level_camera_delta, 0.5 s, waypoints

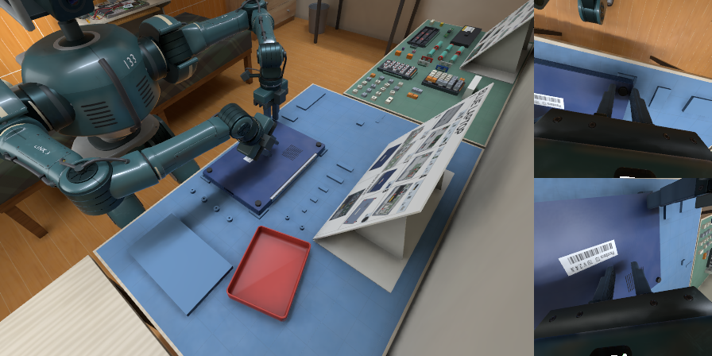R -7 547 585, 37 81 45, 51 -58 63, 29. L -3 555 730, 0 100 0, 64 0 77, 26. Base. Camera 594, -3 76 65, 100 3 0

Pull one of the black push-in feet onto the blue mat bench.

R501509501500500501501 L501498501500500500474 B500500500
